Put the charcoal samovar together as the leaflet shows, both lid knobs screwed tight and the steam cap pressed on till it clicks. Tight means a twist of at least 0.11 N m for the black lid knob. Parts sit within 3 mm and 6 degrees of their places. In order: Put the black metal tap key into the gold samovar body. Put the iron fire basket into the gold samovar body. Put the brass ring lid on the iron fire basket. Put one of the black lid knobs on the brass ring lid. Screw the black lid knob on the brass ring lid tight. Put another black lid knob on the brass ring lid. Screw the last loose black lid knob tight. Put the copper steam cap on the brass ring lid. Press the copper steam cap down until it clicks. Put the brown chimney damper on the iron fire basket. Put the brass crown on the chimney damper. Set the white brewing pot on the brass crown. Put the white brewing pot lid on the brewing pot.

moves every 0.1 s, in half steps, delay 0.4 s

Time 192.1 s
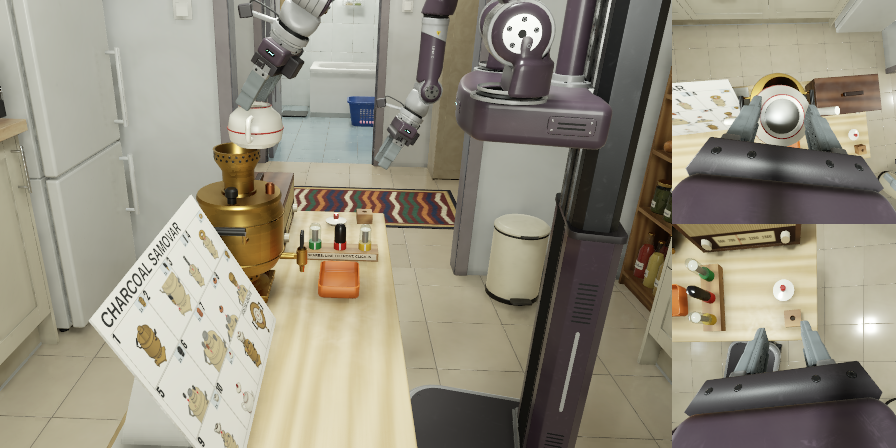C523 R532614619451587494488500599046e569495615 L457556517448584516529500596061e531453501

L492500502
hold
L502496500
hold
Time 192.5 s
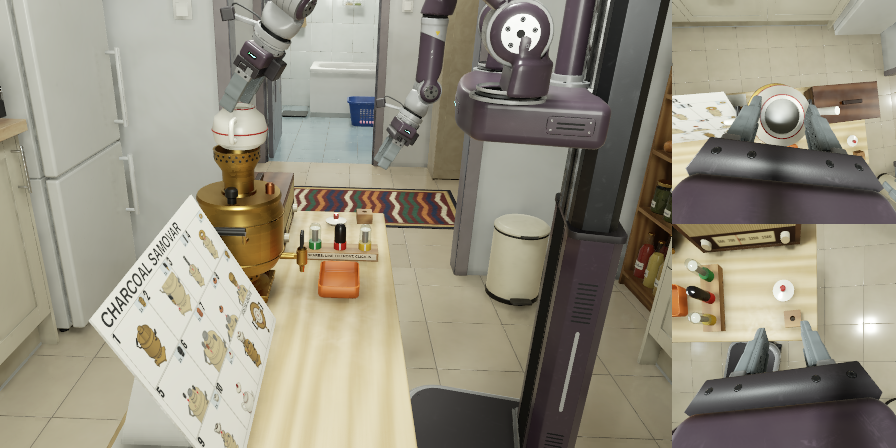C523 R532614619451587494488500599046e569495615 L449557520448584516529499596061e526455502

hold
hold
L504500499
L504504499500502500500
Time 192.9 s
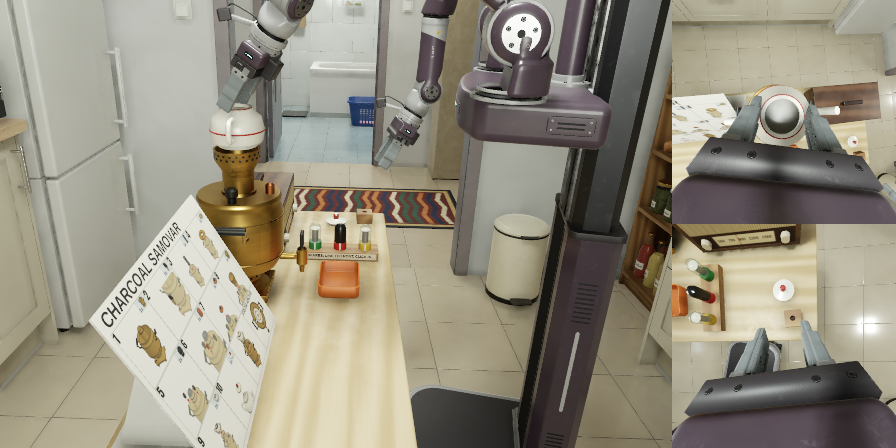C523 R532614619451587494488500599046e569495615 L449557520449584516529499596061e526456503

L502506500
L502506500
L502506500
L504506499
L503504497
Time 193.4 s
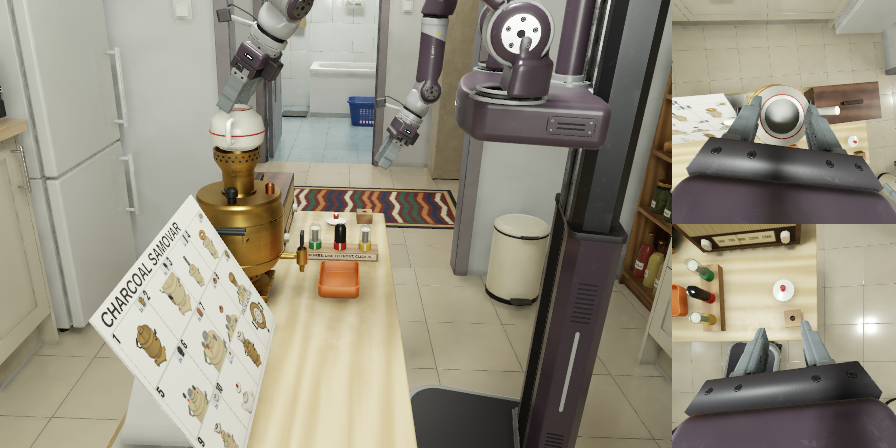C523 R532614619451587494488500599046e569495615 L449558520449585516530499595061e525456503

hold
hold
L504500499500500500513
hold
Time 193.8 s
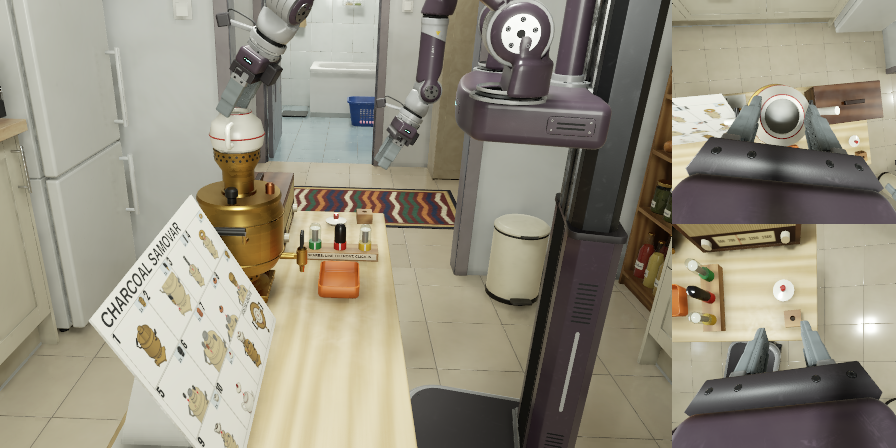C523 R532614619451587494488500599046e569495615 L449560520449585516530499595061e524457503

hold
L502498500
hold
hold
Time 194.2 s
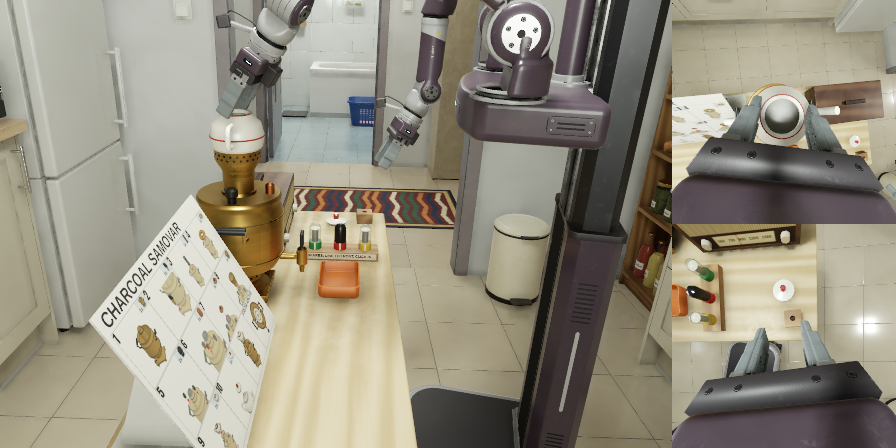C523 R532614619451587494488500599046e569495615 L449560520449585516530499595074e524457503

R491508498500498500492e485510508 L504486499e502500500
R477522497500498502500e468522512 L505470497e519488495
R454542497499496502500e446544517 L510448483e516494496
R435558495499492504500e437564513 L518436465
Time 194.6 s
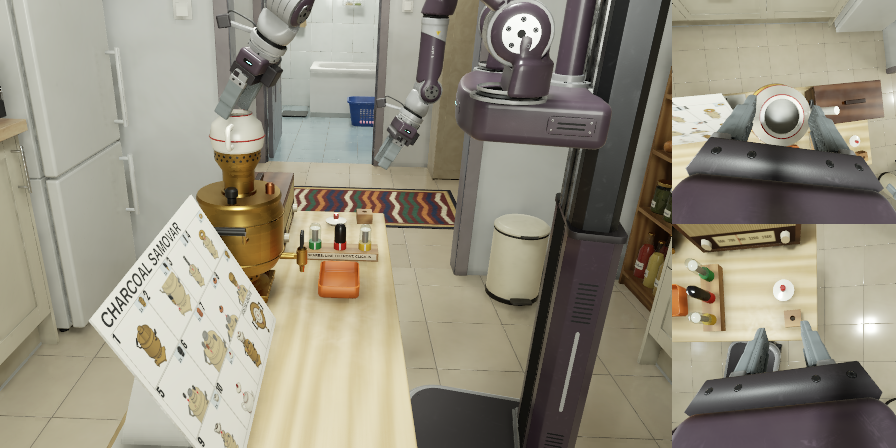C523 R532614619451587494488500599046e569495615 L449560520449585516530499595074e524457503

R422568494499490506500e437576505 L531444439500500498500
R422570494501492506500 L540466418
R437564493501494504500 L547490404
R453552493501494504500 L546506402500500498500
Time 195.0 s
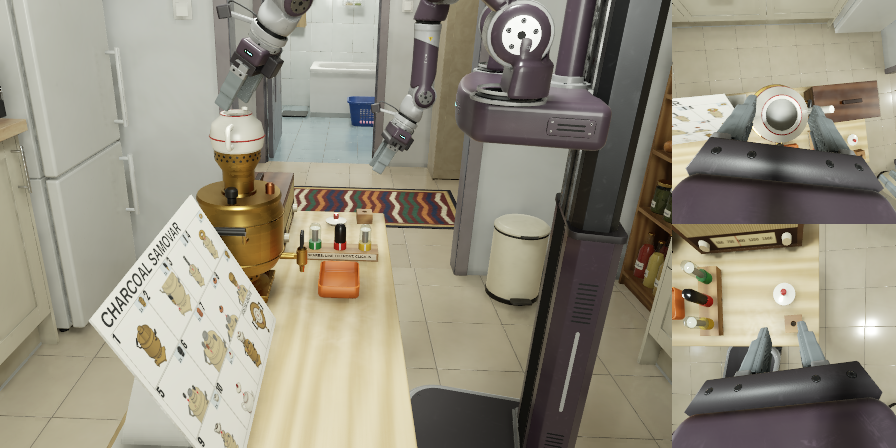C523 R525621618450586492486501599038e559504618 L450552518449584517530499595074e530452500

R472538494 L546516402497500497500
R485524497500498502500 L547518404
R494512499500498502500 L547516404
R498506500 L549516404
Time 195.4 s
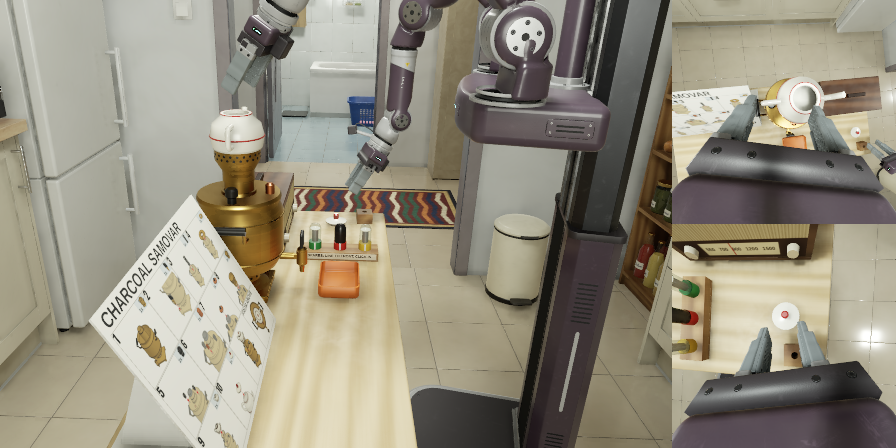C523 R510635617448585489480501598038e550519617 L458546501450585517530499595074e538448492

R500502500 L544516409497500497500
L540518418
L527520442
L517518467
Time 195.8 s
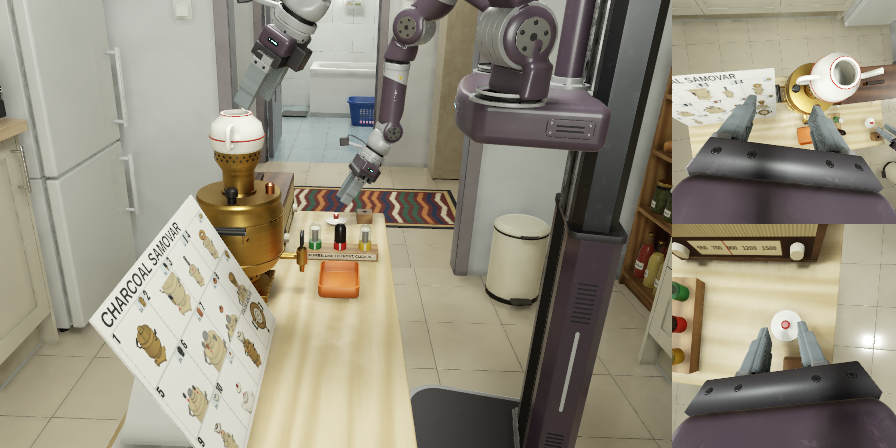C523 R506640616447584488478500598038e549524617 L467549481451586516530499595074e541448483

L509512487
L505502497
hold
hold
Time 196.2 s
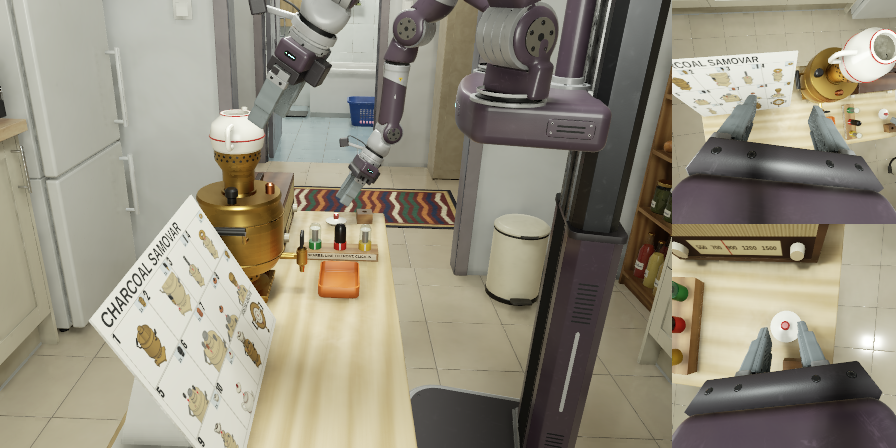C523 R506640616447584488478500598038e549524617 L473553466452586516530500595074e541449477

hold
hold
hold
hold
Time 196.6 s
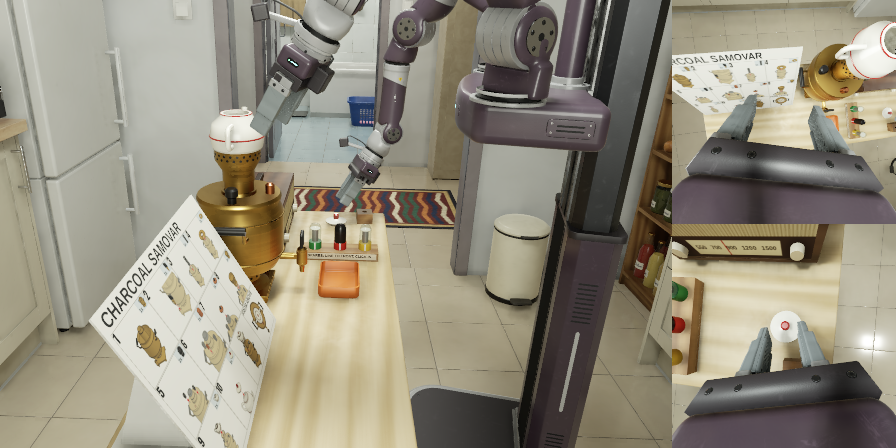C523 R506641616447584488478500598038e549524617 L474554465452587515530500595074e541449476

R496506499
R487514497
R478526495
R474534494
R485536495
R494532499
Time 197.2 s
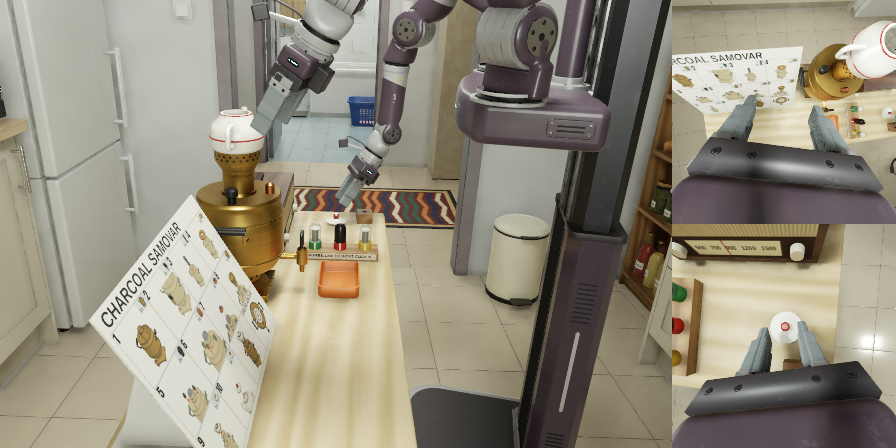C523 R505642616447584488478500598038e548526616 L474554465452587515530500595074e541449476

R500522500
R502514500
hold
hold
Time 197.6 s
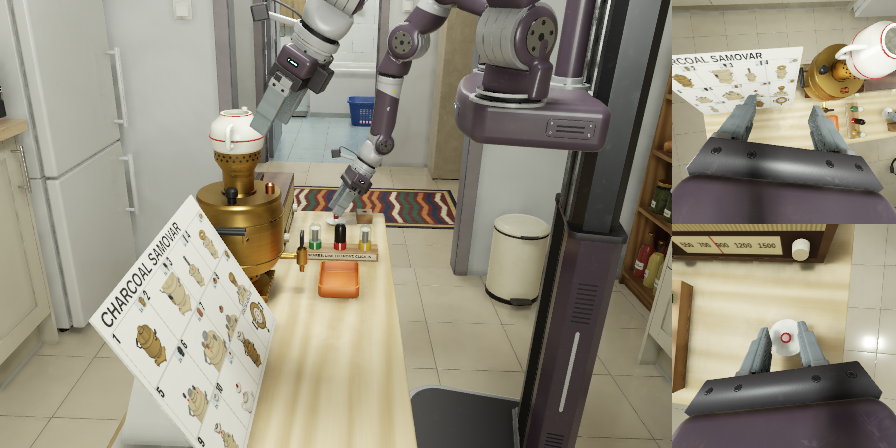C523 R501650615447584488478500598038e546534615 L474554465452587515530500595074e541449476

hold
R502500500500500500462
hold
R502498501
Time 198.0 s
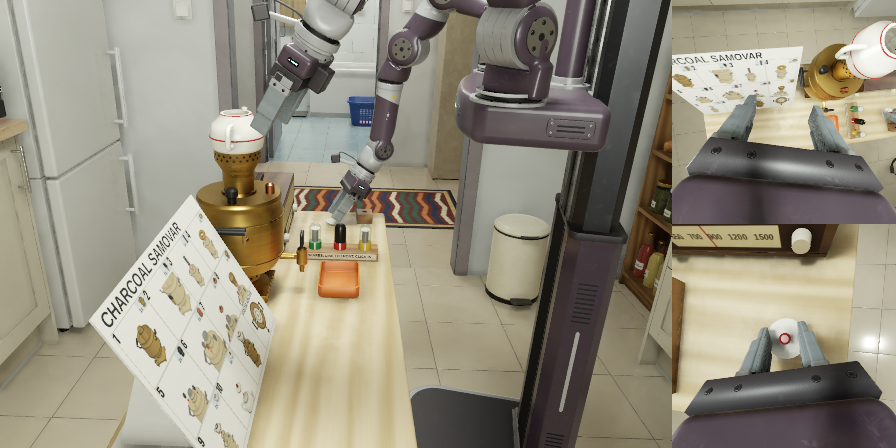C523 R501652615447584488478500598038e546536615 L474554465452587515530500595074e541449476

hold
hold
R502500500
hold
hold
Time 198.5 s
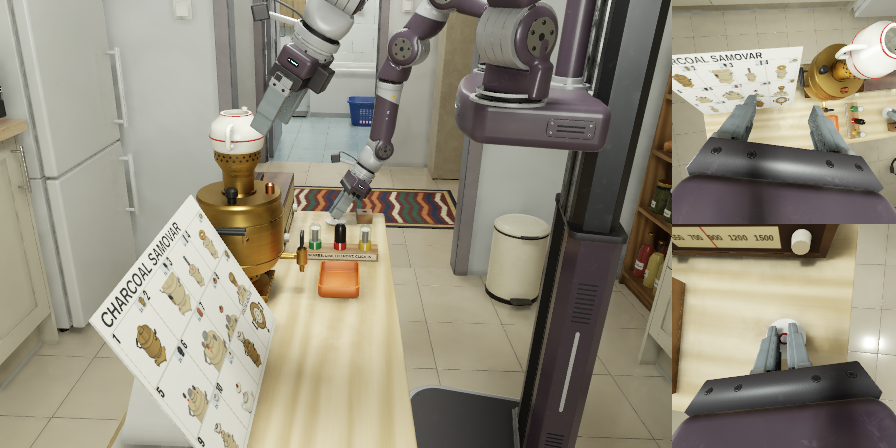C523 R501652615447584488478500598015e546536615 L474554465452587515530500595074e541449476

R502486500
R501468498
R496440491500496500500
R493418481498494500500
R489400472498492500500
R486394466500490500500
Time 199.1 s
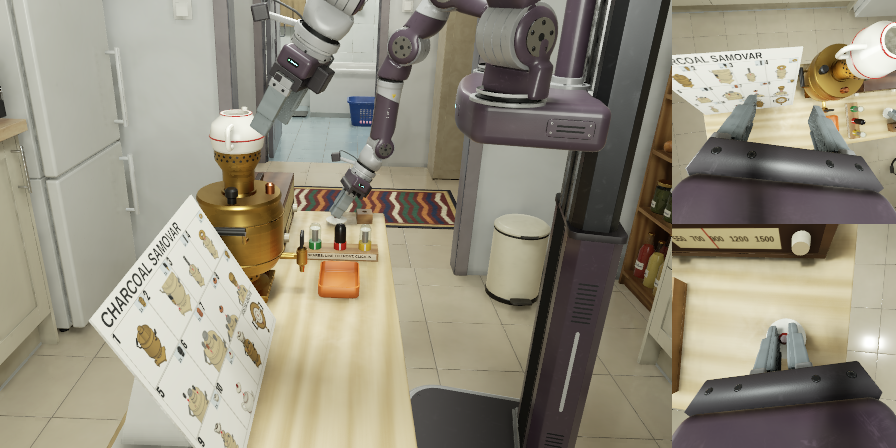C523 R501649615447584488478500598015e546533615 L474554465452587515530500595074e541449476

R487394464500488500500
R490396457498488500500
R489400447498488500500
R491406438498488500500
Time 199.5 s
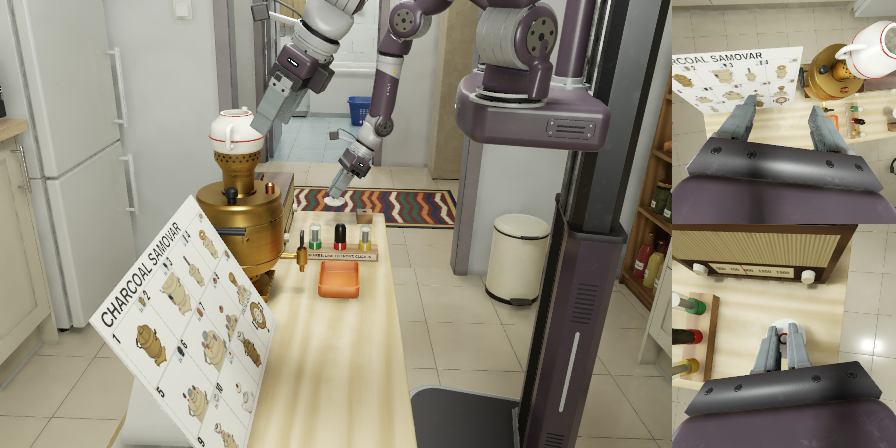C523 R499629610448584486473500596015e546514611 L474554465452587515530500595074e541449476

R494418425498488500500
R495424413498488500500
R494432407500488500500
R492434405498488500500
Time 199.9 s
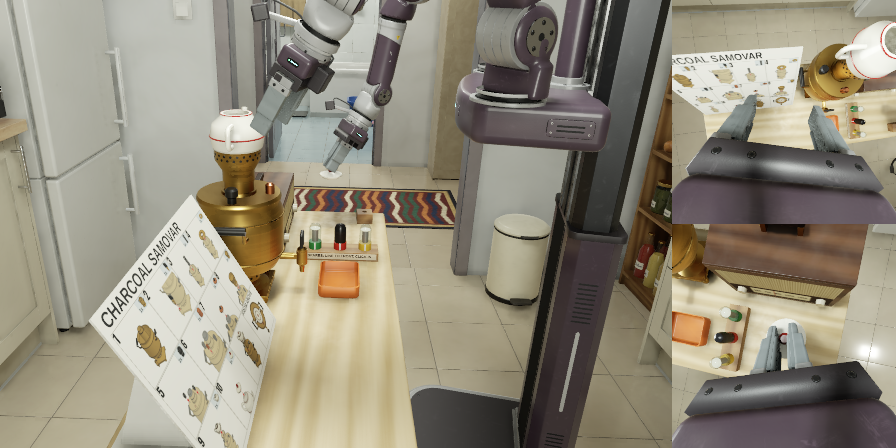C523 R496609600449584482466500594015e548494604 L474554465452587515530500595074e541449476

R488434408498490499500
R482432410498490499500
R477432411498488500500
R471432412498488500500
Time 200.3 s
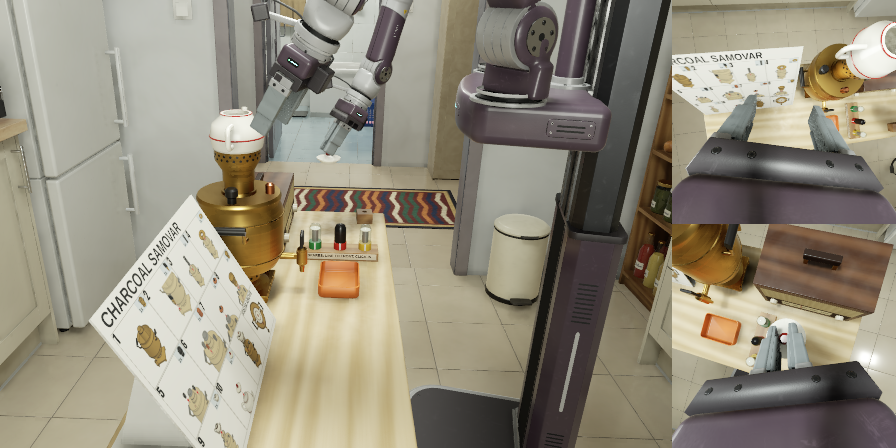C523 R495594581450584478458499591015e551482591 L474554465452587515530500595074e541449476

R465432416498488500500
R460430419500490500500
R457432422500490500500
R454434427498490500500
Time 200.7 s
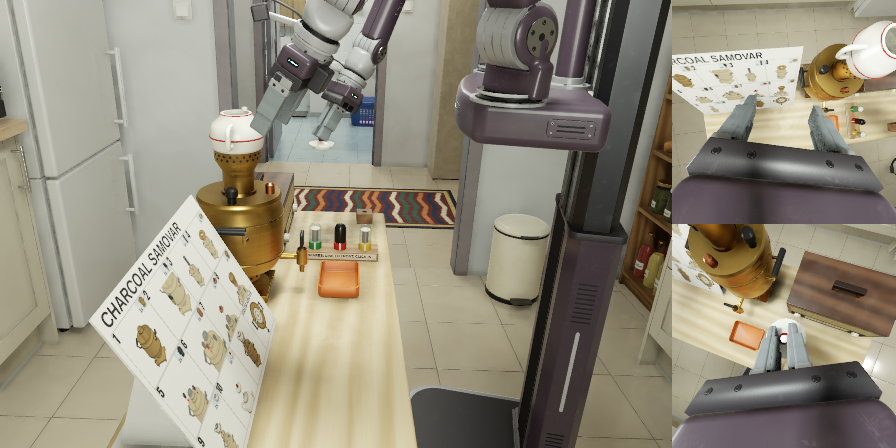C523 R490580562453584474452500588015e552471582 L474554465452587515530500595074e541449476

R449438434497490503500
R446436439497490503500
R442432438499490502500
R436432439499492502500
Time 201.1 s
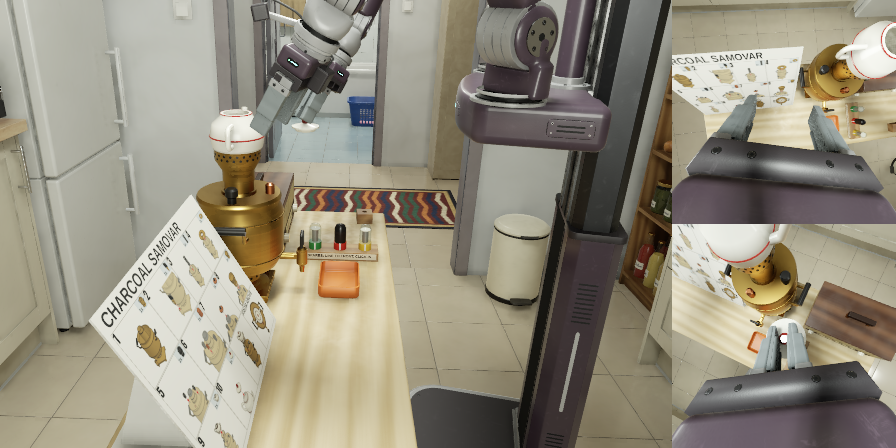C523 R481567546455585471446500584015e547462573 L474554465452587515530500595074e541449476

R439444445499492502500
R448460455500492502500
R461478466
R474494477499496502500
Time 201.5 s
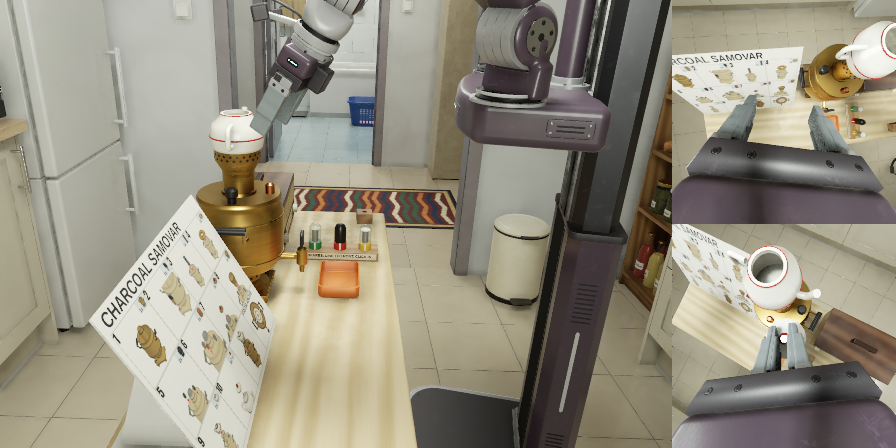C523 R468554532457584467440501580015e545462569 L474554465452587515530500595074e541449476

R487500487
R495502495
hold
R502500501
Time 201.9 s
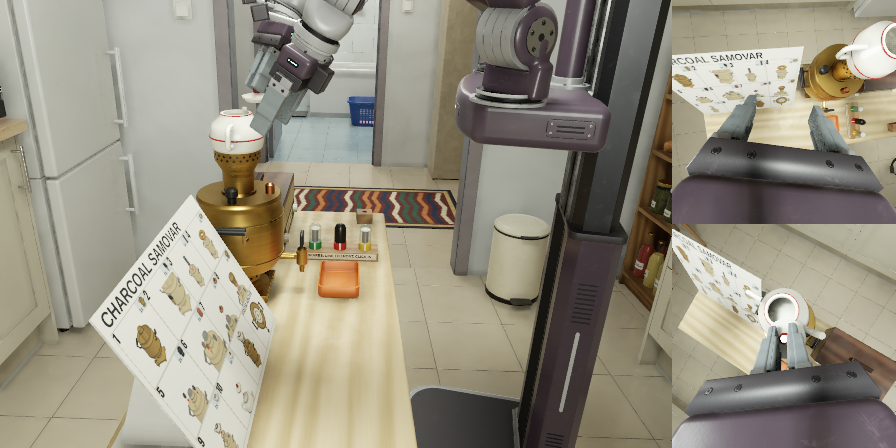C523 R459550524459584466436500577015e540467566 L474554465452587515530500595074e541449476

R502498501
hold
hold
hold
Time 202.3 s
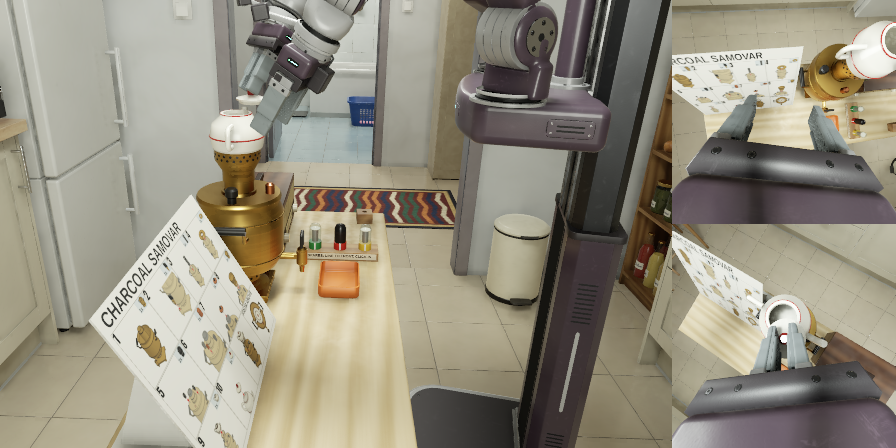C523 R458551523458584465436500577015e540468565 L474554465452587515530500595074e541449476

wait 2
R494500493
R484502485
R474504477
R471504474
R481508480
R491508490
R500504498
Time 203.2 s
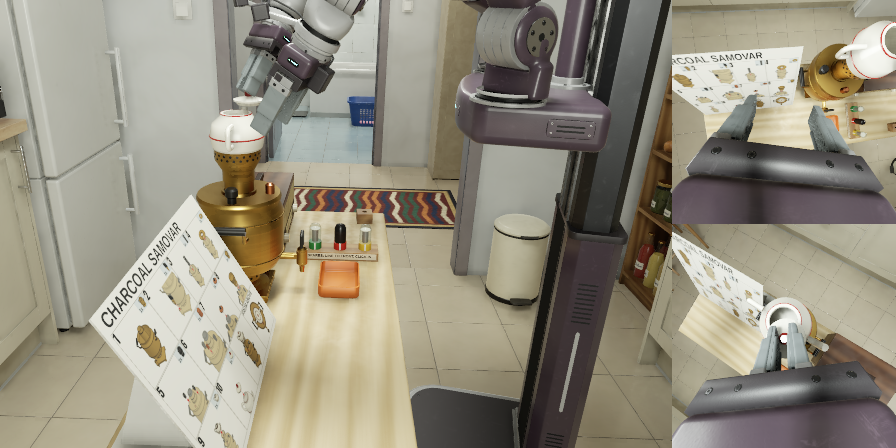C523 R456551521459584465436500577015e537472563 L474554465452587515530500595074e541449476

R502498501500498500500
hold
R503498503500500500500
hold
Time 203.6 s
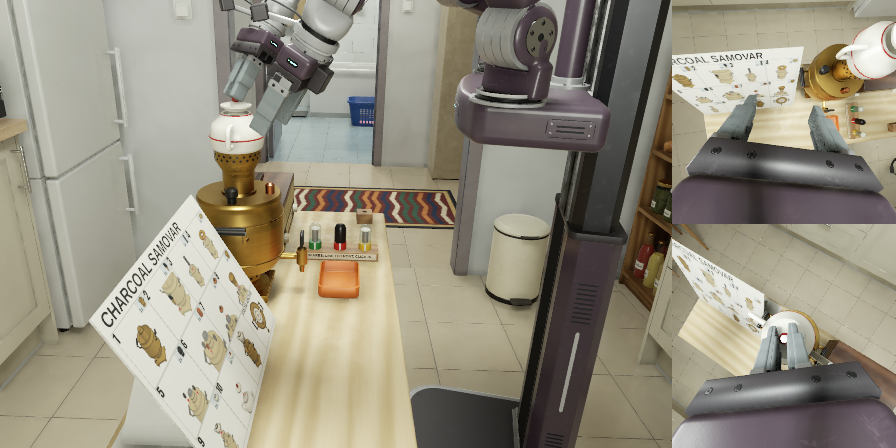C523 R451553517459584465436500577015e535476562 L474554465452587515530500595074e541449476

R502502501
R502504501
R505506503
R505508503
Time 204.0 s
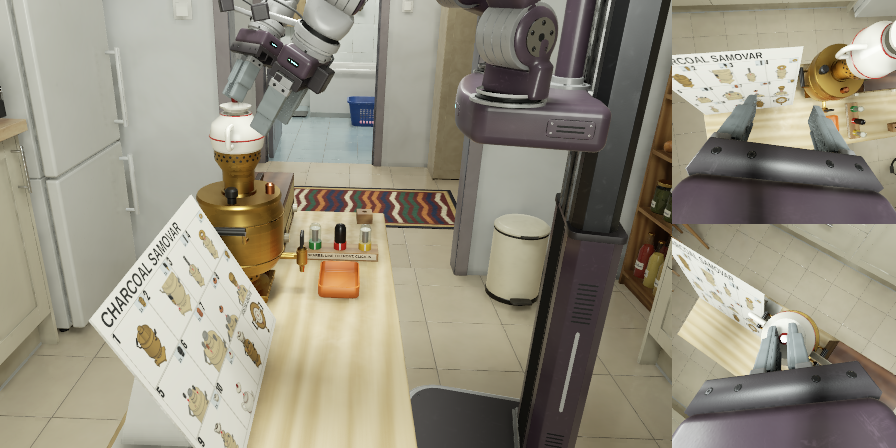C523 R451553517459584465435500576015e535477562 L474554465452587515530500595074e541449476

R502506501
R502506501
hold
hold
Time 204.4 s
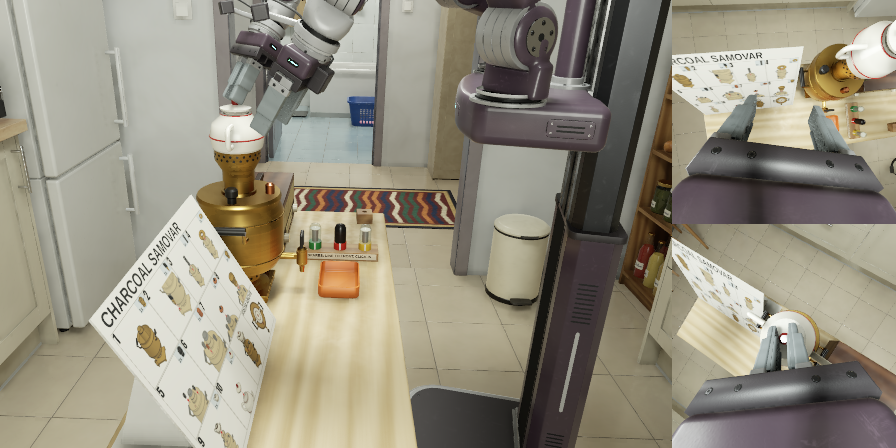C523 R452555517459584465435500576015e534477561 L474554465452587515530500595074e541449476

R502500501500500500514
hold
hold
hold
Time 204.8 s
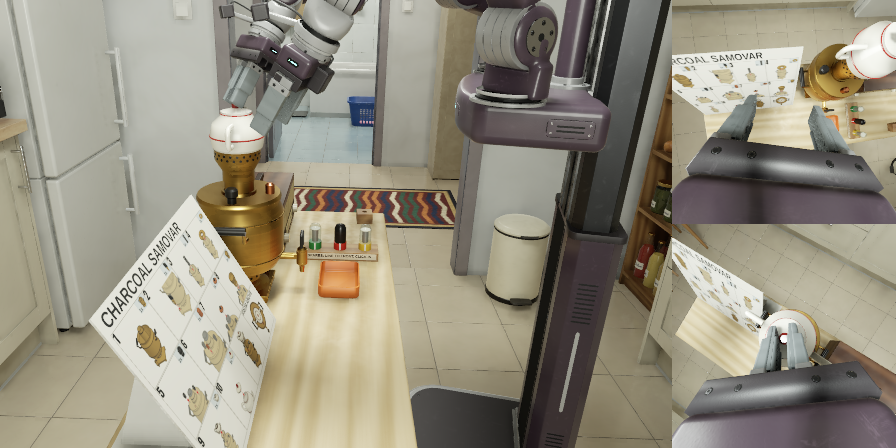C523 R451556517459584465435500576015e534478561 L474554465452587515530500595074e541449476

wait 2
R505482503
R506468507500502500500
R520462532500506500500
R537466561500508500500
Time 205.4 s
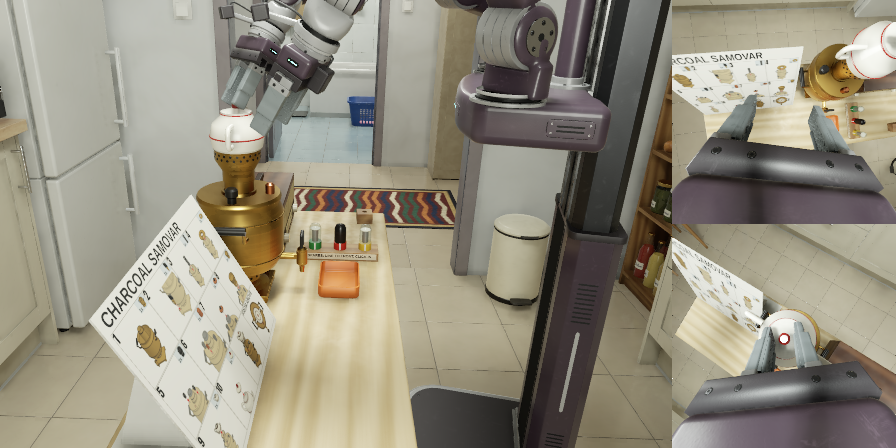C523 R451556517459584465435500576029e534478561 L474554465452587515530500595074e541449476

R551480584500510500500
R559494599501514498500
R562502602501514498500
R562504602501514498500
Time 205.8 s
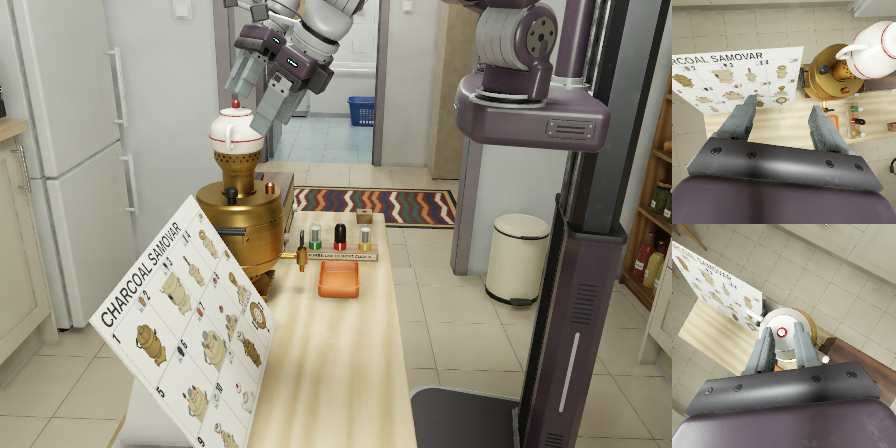C523 R455550523458584466438500579029e538470565 L474554465452587515530500595074e541449476

R562504602501514498500
R564506604501514498500
R564506604501514498500
R564506604503516497500
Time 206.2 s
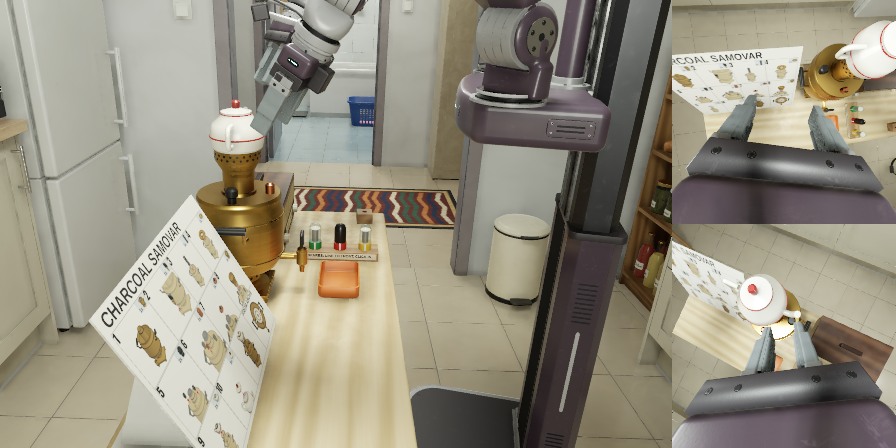C523 R467549544455584471446500584029e547458574 L474554465452587515530500595074e541449476

R564506604503516497500
R565506606501514498500
R564506604501514498500
R564506604501514496500 L502498501
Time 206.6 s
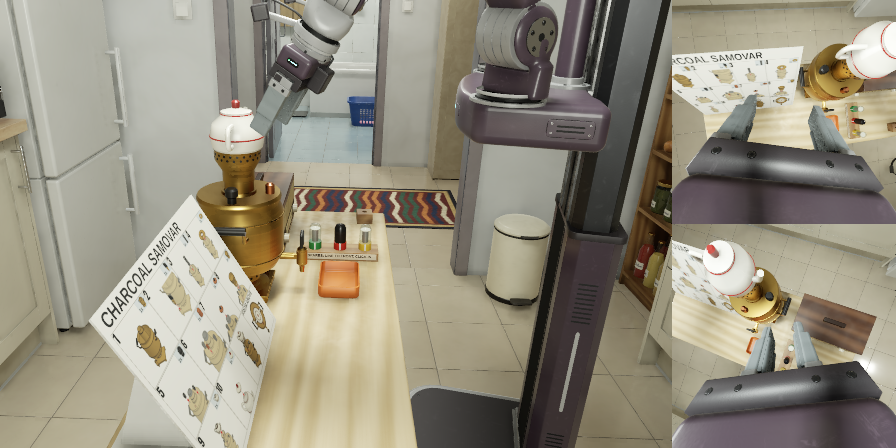C523 R479550565453585476455500590029e556451583 L474554465452587515530500595074e541449476

R564506604501514496500
R564506604501514498500
R564506604503516497500
R564506602503516497500
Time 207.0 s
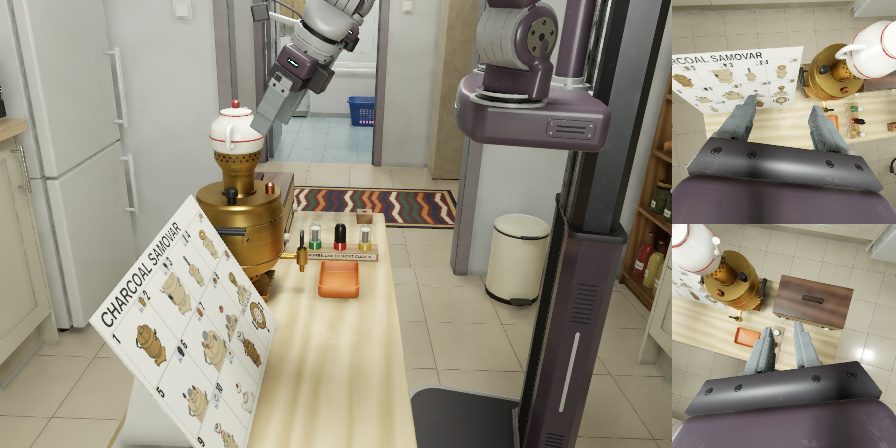C523 R492550586451585481465501594029e564448591 L474554465452587515530500595074e541449476

R560508597501514498500
R555510590501514498500
R541512568501510498500e513506521
R526512541501508498500e507510513 Le505502503
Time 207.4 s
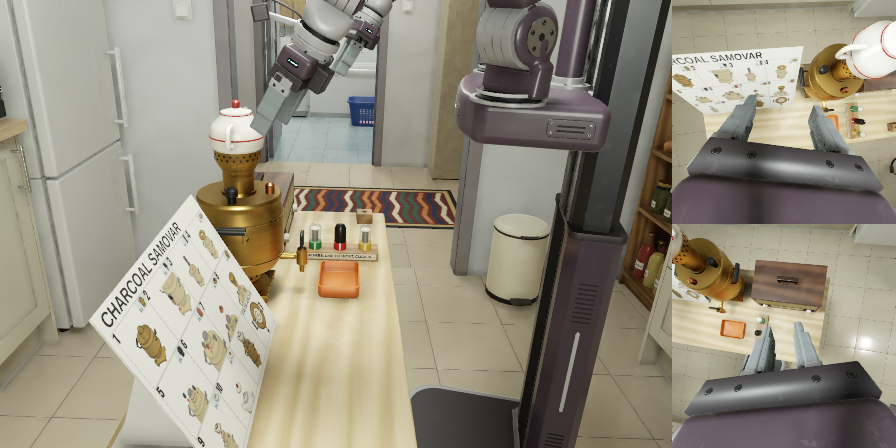C523 R504551608451586487475501597029e571446599 L474554465452587515530500595074e541449476

R514508517
R505502505502502500500
hold
hold
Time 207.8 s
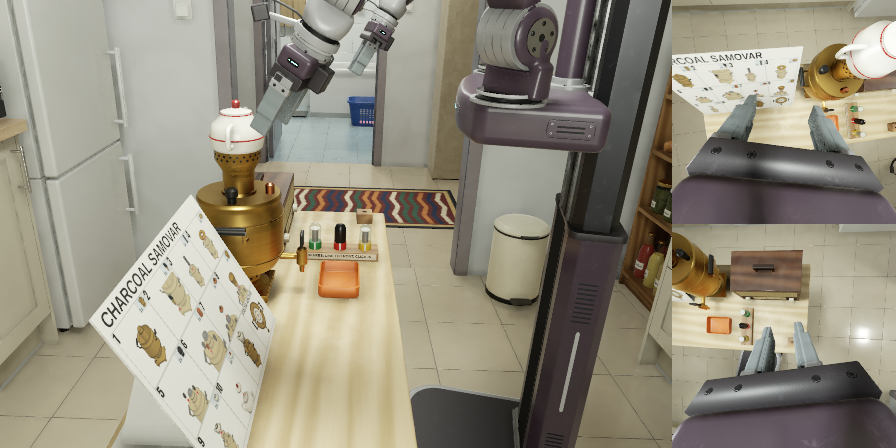C523 R513554622451586490482501598029e574448604 L474554465452587515530500595074e541450477

R502498501
hold
hold
hold
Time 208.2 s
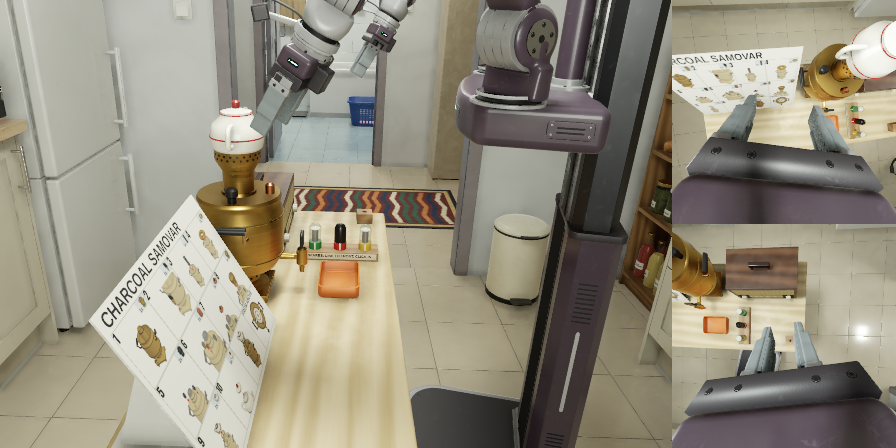C523 R513554623451587491483500599029e574448604 L474554465452587515530500595074e541450477

hold
hold
hold
hold
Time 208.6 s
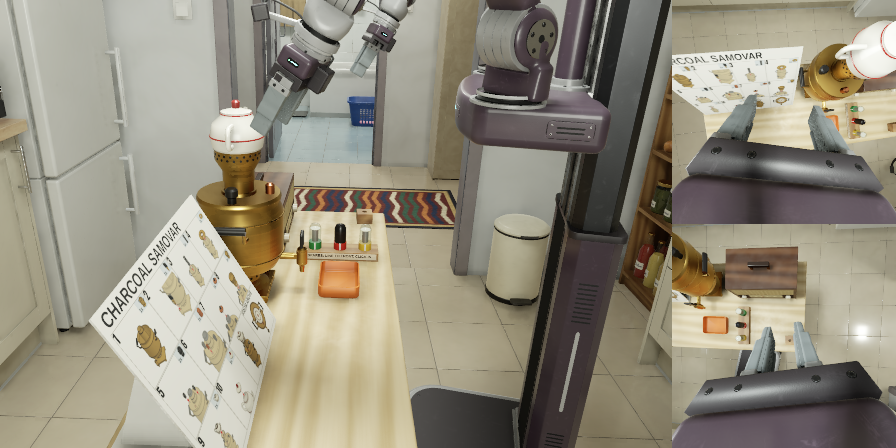C523 R513554623451587491483500599029e574448604 L474554465452587515530500595074e541450477

hold
hold
hold
hold
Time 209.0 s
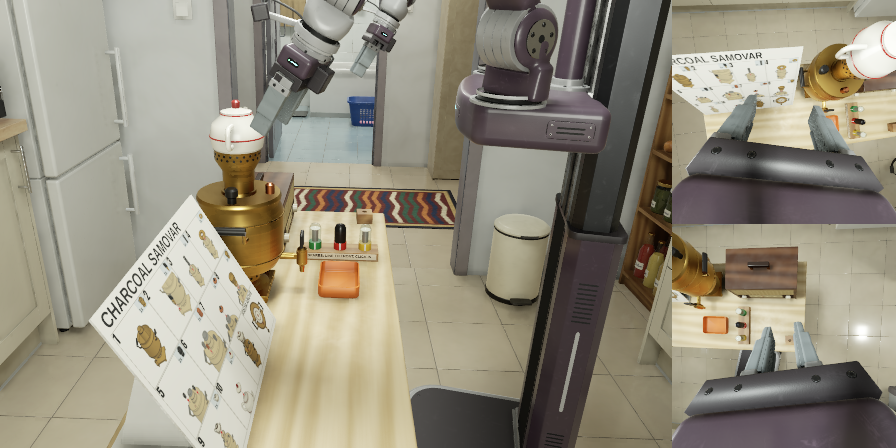C523 R513554623451587491483500599029e574448604 L474554465452587515530500595074e541450477

done
